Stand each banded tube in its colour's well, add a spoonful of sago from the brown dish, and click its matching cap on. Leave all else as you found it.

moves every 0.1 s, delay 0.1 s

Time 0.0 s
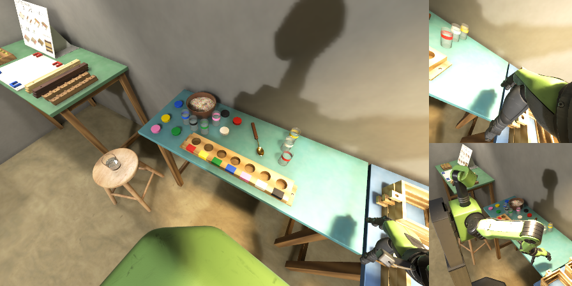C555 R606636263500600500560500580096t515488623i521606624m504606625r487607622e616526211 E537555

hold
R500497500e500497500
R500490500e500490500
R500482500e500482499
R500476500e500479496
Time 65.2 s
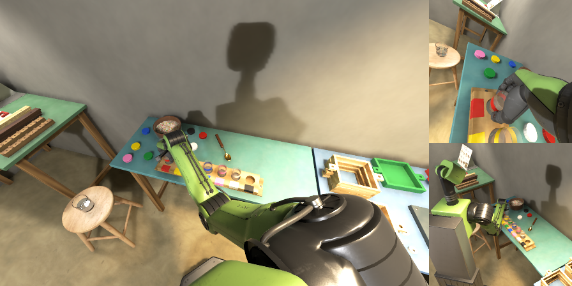C549 R443660369502600501431501572040t515518625i524573626m506572626r490543556e500625293 E470549

R499470501t500489500r500499505
R497474506500500500500t500493500r500499506
R493483513499501500500r500499505
R488492524499503500500r500499504
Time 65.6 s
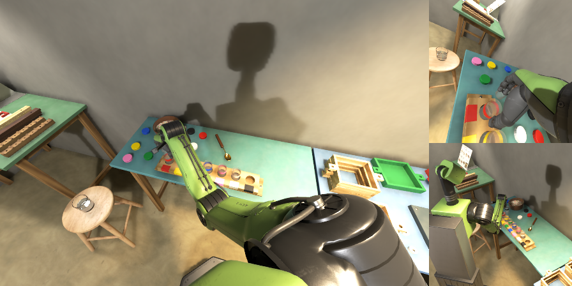C549 R442650370502600502430500572066t515506625i524586626m506587626r490542562e498623295 E470549

R483497534500504501500
R481500539500505501500t500501500
R481501538500505501500
R486502530500504501500
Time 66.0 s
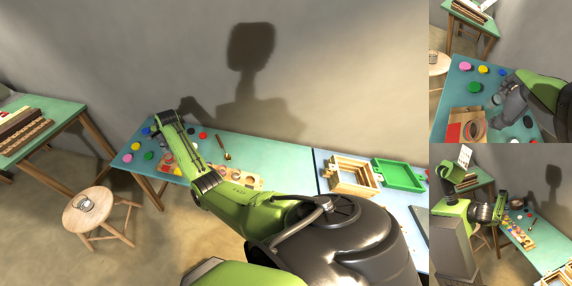C549 R435648384501600500435501576066t515506625i524587626m506588626r490541565e492608310 E470549

R491504519500503501500
R496503510r500500501
R498501504
hold
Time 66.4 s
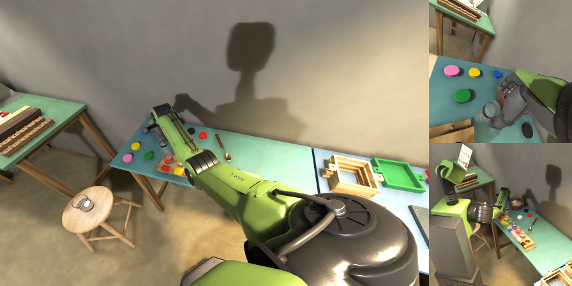C549 R431649391501600499437501578066t515506625i524587626m506588626r490541566e491602315 E470549

hold
hold
R501509500t500503500i499496500m500496500
R501518500m500495500
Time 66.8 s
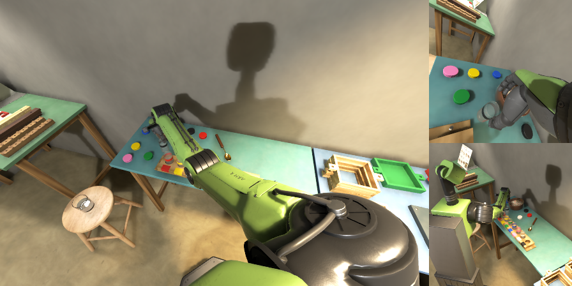C549 R431649392500600500437500578066t515506625i524587626m506587626r490541566e490602315 E470549

R501526500500501500500t500503500i500496500m500495500
R500529501t500503500i500496500m500495500
R500527500t500503500i500495500m500495500
R500520500t500503500i500495500m500495500
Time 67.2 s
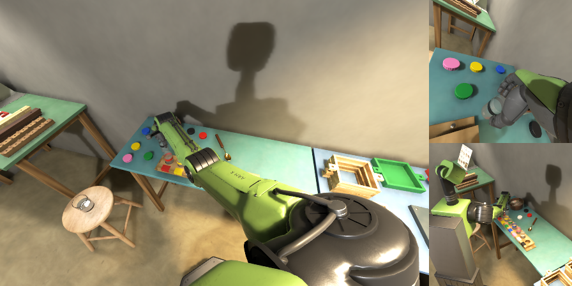C549 R431661392500600499438501578056t515510625i524581626m506581626r490541566e490601316 E470549

R501511500t500503500i500495500m500494500
Rt500504500i500495500m500494500
R500500500t500504500i500494500m500494500
Rt500504500i500494500m500494500
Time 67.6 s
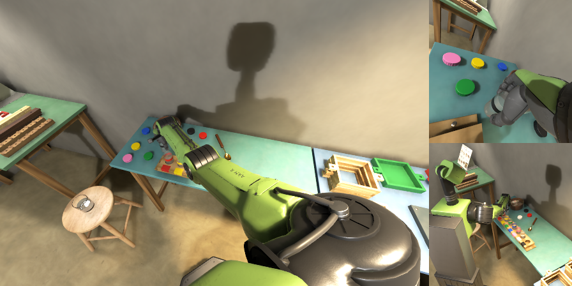C549 R432665392500600500438500579045t515514625i524575626m506574626r490541566e490599317 E470549

Rt500505500i500494500m500494500
Rt500505500i500494500m500494500
Rt500506500i500494500m500494500
Rt500502499i500499499m500498499
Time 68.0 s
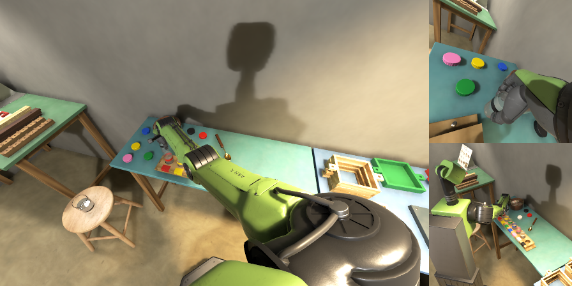C549 R432665392500600500438500579036t515517625i524568626m506568626r490541566e490599317 E470549

Rt500509498i500497499m500496498r500500499
Rt501517497i499494498m500493497r500500497
R500498500t501521496i499491498m499490497
R500489501m499490496r500500497
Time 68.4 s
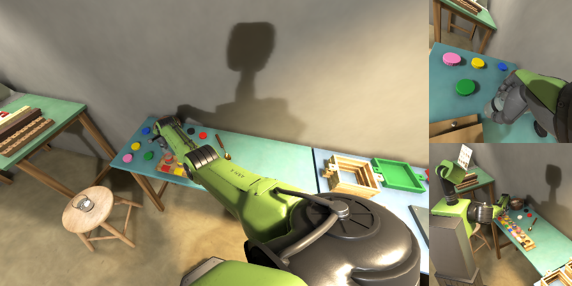C549 R432665391500600500438500579034t515519624i524567625m507567626r490541564e490599317 E470549

R501478500t501520496i499490498m499489496r500500497
R506465497m500489496r500500497
R512457494500501500500r500500497
R522456490500503500500
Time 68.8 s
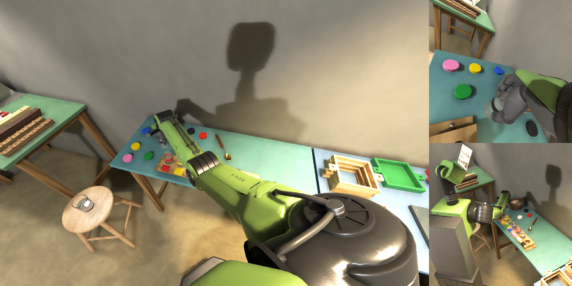C549 R433654391500600500438500579033t515519624i524566626m506567626r490541561e491603314 E470549

R532459485500504500500r500501497
R542468481499506500500
R548477478499509500500
R553487477499511500500i498491497r500501498
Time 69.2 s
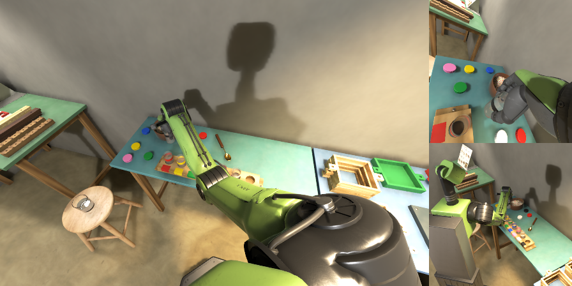C549 R447638384499600500444499583033t515519625i524566626m506567626r490542558e498613309 E470549

R554493476499512499500
R555497476499513499500
R555500476499514499500
R556501476499516499500
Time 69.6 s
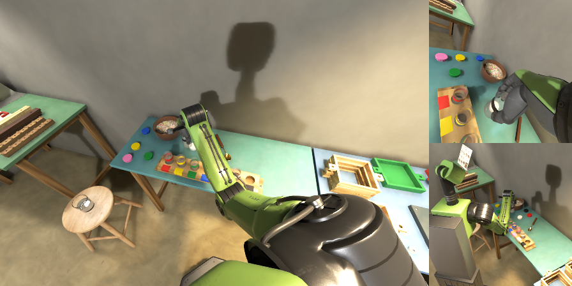C549 R470635374499600501460499592033t515519625i523566625m506567626r490542556e512625301 E470549

R556501476499518500500
R556500476499519500500
R556500476499520499500
R555501476499522499500
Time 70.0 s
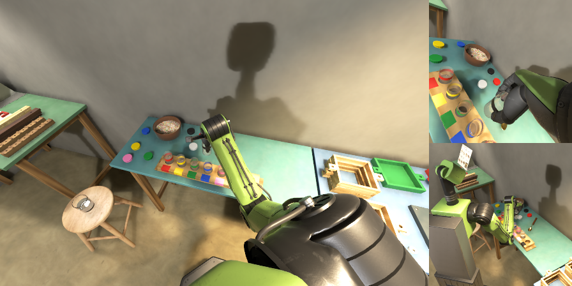C549 R493635364499600500485500599033t515519625i523566625m506567626r490542556e531631295 E470549

R554501476499524500500
R552500478499525500500
R549500479500525499500
R549501479502523499500
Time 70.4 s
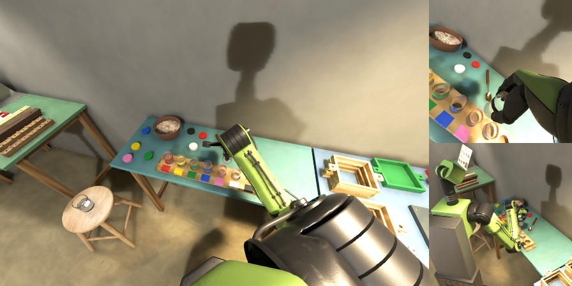C549 R517635353499600500523500597033t515519625i523566625m506567626r490542556e558629289 E470549

R550502478505521498500
R546507479504520497500
R539514483501518498500
R525522490498517500500t502518496i499492498m500491497r499501500
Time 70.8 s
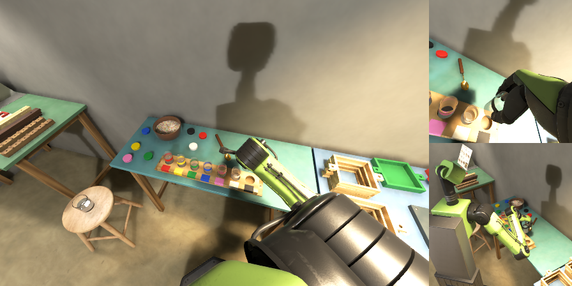C549 R534637345502600505547494588033t515519625i523566625m506567626r490542556e575623284 E470549

R512527496496515503500t502515497i499494498m500493497
R503526499496508503500
R501522500497500501500t501515497
R500513500499497500500
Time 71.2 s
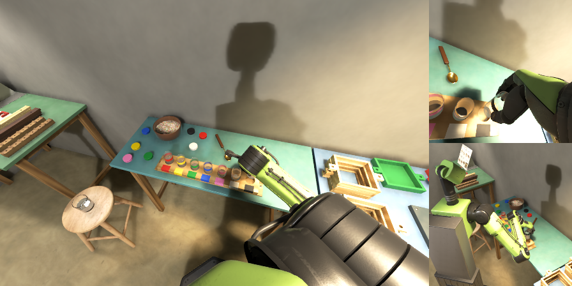C549 R539649343500600500560500580033t516519624i523567625m507567625r489543556e580622278 E470549

R500505500
hold
hold
R499506500500496500500
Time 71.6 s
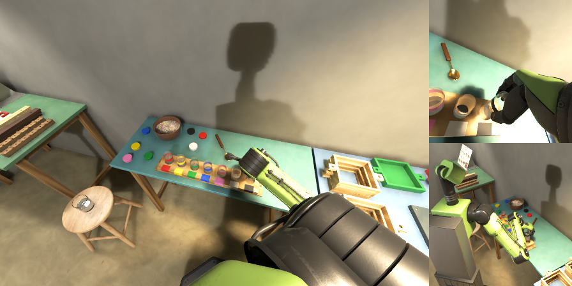C549 R539650343500600500559500581033t516519624i523567625m507567625r489543556e580622278 E470549

R500512501500492499500
R500515500500490499500
R500515500500490499500
R500516500500491500500
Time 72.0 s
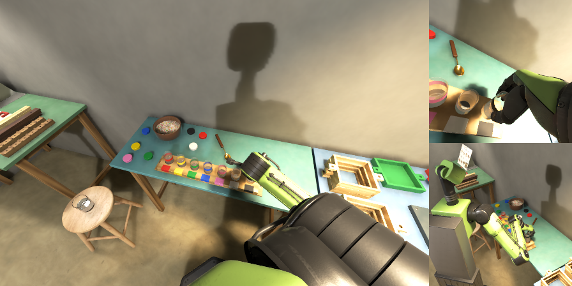C549 R539655343501600500549500587033t516519624i523567625m507567625r489543556e582621275 E470549

R499516500500492500500
R499515500500492500500
R499513500500493500500
R500508500500496500500
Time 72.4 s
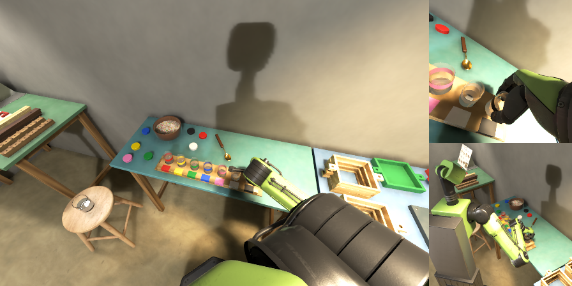C549 R539662344501600499537500593033t516519624i523567625m507567625r489543556e584620271 E470549

hold
R499500500501499501500
hold
R500500500500500500500
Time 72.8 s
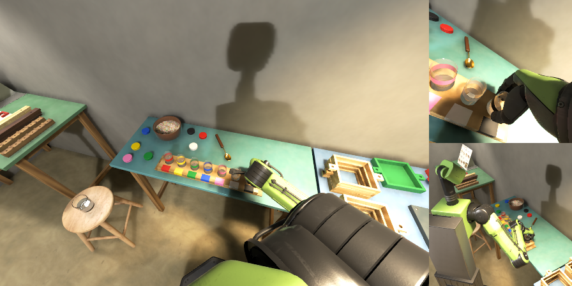C549 R539663344501600500536499593033t516519624i523567625m507567625r489543556e585620270 E470549

hold
hold
Rt500511498i500495499m500494498
Rt500504500i500498500m500498500
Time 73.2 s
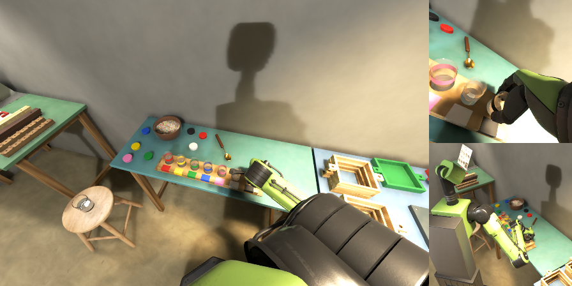C549 R539663344501600500536500593033t516519624i523567625m507567625r489543556e585620270 E470549

R500499500t500499500i500501500m500501500
R500497500500501500500t500498500i499502500m500502500
R500491500500504500500t500497500i500504500m500503500
R500484500500509500500t500496500i500504500m500504500
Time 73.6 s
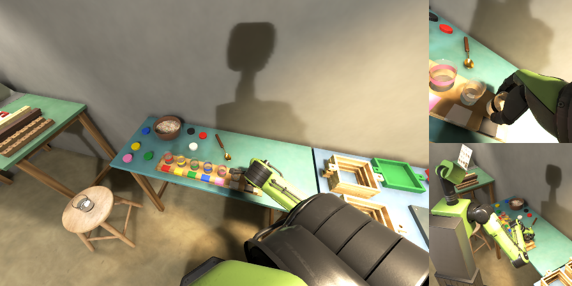C549 R539661344501600500538500592038t516516625i523569625m507570626r489543556e585620271 E470549

R500476500500513500500i500507500m500508500r500498504
R500472500500515500500t500501500i500506500r501497506
R502476501500515500500r501497507
R505483504500514500500r500499505
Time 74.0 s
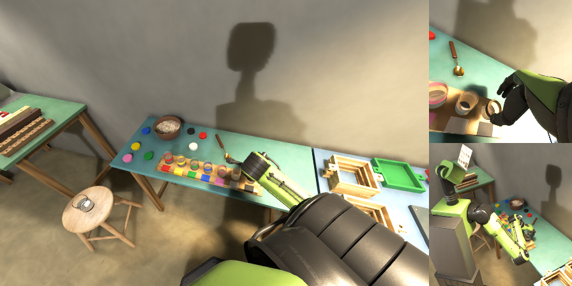C549 R539651344500600500556500583047t516515625i523576625m507577626r490540562e581622277 E470549

R512490509501515499500t499501500r500500504
R521495516502518497500
R530499523503519496500
R535499527504518495500r500500501
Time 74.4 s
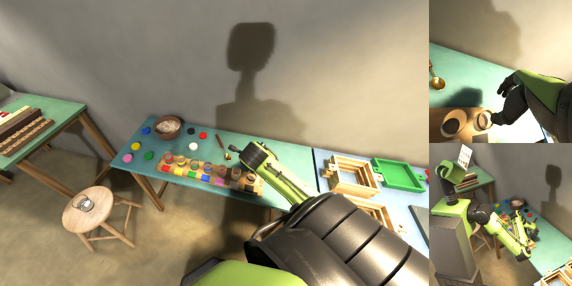C549 R545648349503600502573497569047t515516625i524577625m507577626r490540565e580621282 E470549

R531499523503514495500
R523499517502510496500
R512499509
R504499503501502499500
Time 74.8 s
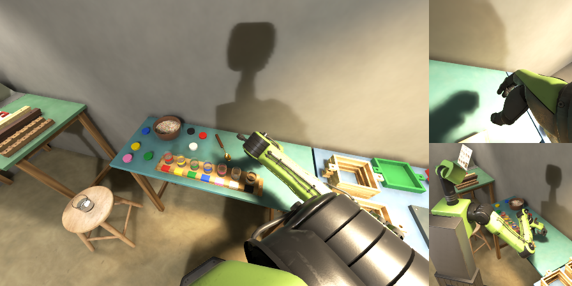C549 R556648357510599504584490554046t515516625i524577625m507577626r490540566e581617289 E470549

hold
hold
R500500499
B499500507
B497500521
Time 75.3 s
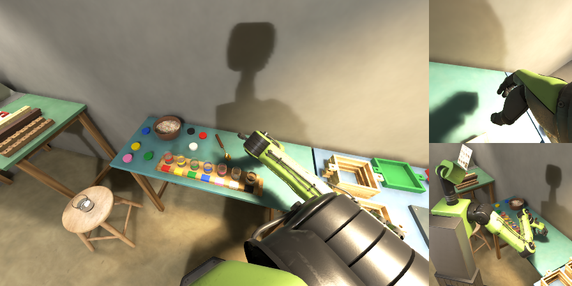C549 R557648358510599505584489553046t515516625i524577625m507577626r490540566e582616289 E470549

B495500537
R499500500500499500500 B493500551
B491500561
R499499500 B490499569
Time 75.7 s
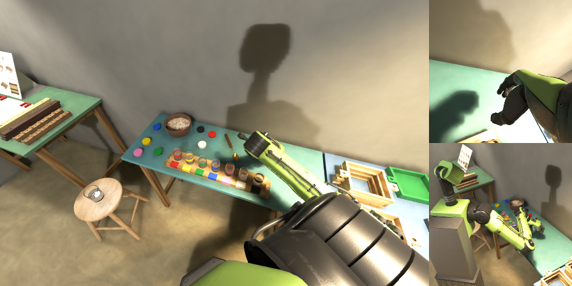C549 R557648358510599505584489553046t515516625i524577625m507577626r490540566e582616289 E470549

B489499574
B489499575
B489499572
B490499566
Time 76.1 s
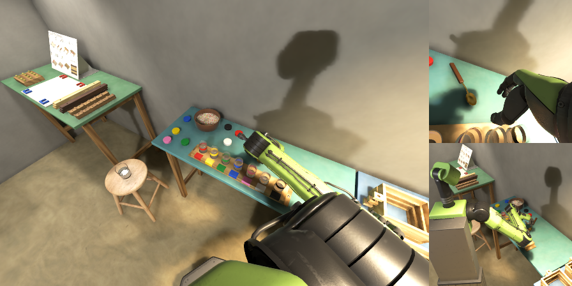C549 R557648358510599505584489554046t515516625i524577625m507577626r490540566e581616290 E470549

B492500557
B494500545
B496500532
B497500517
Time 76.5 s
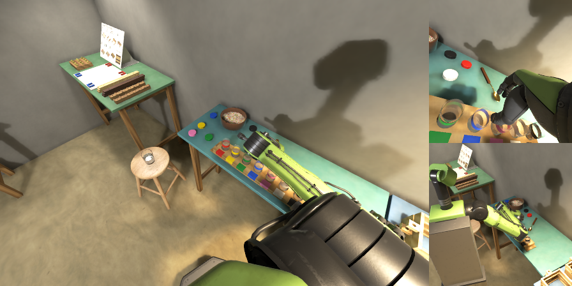C549 R557648358510599505584489554046t515516625i524577625m507577626r490540566e582616289 E470549

R501501500
hold
hold
hold
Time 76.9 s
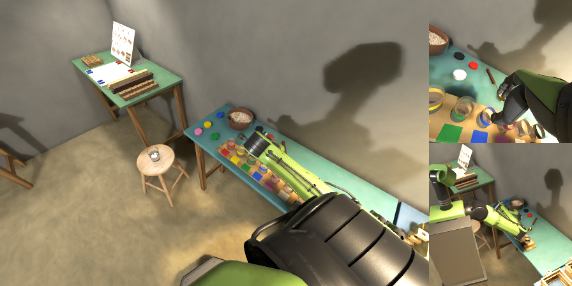C549 R557648358510599505584489554046t515516625i524577625m507577626r490540566e582616289 E470549

hold
R500491499501496498500t500501500m500499500
R500483500502493497500
R503483503503495496500
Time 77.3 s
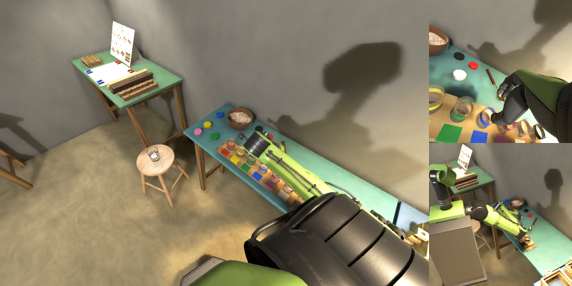C549 R557647358511599506582488555046t515516625i524577625m507577626r490540566e583615289 E470549

R509489508502500497500
R519494518502508497500
R530498527502515497500
R538500535501521498500
